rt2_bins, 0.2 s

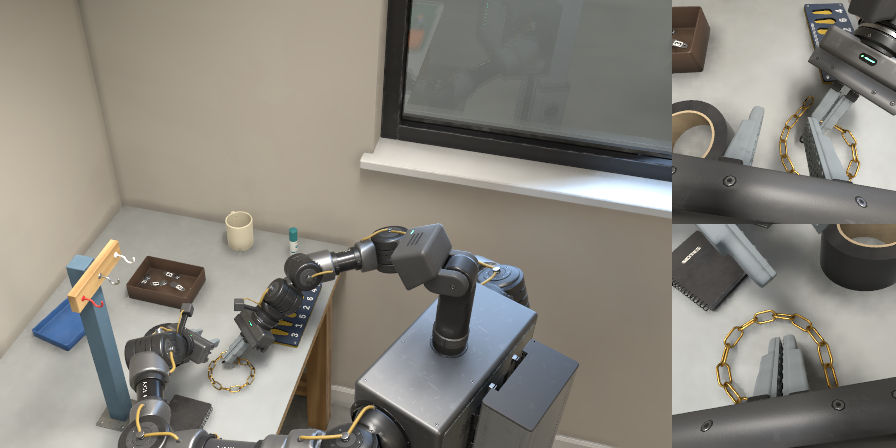R 619 37 838, 29 69 -67, 93 -37 1, 2. L 655 72 911, 22 -75 -62, -98 -16 -15, 40. Camera -351 850 2284, 48 -61 -63, -78 -62 1

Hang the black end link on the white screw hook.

0 114 120 139 130 111 125 255 127 119 121 130 125 105 161
